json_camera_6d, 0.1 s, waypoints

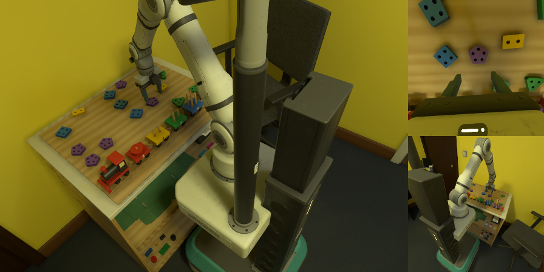R -222 -181 1231, 9 67 74, 62 -62 48, 70. Base. Camera 1620, -9 -66 -74
{"arm": {"position": [-0.222, -0.181, 1.231], "rotation": [-0.778, -0.420, 0.467, 0.623, -0.617, 0.482], "gripper": 0.070}, "base": [0.000, 0.000, 0.000]}

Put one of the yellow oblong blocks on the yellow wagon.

{"arm": {"position": [-0.215, -0.217, 1.275], "rotation": [-0.767, -0.434, 0.473, 0.636, -0.613, 0.469], "gripper": 0.071}, "base": [0.000, 0.000, 0.000]}
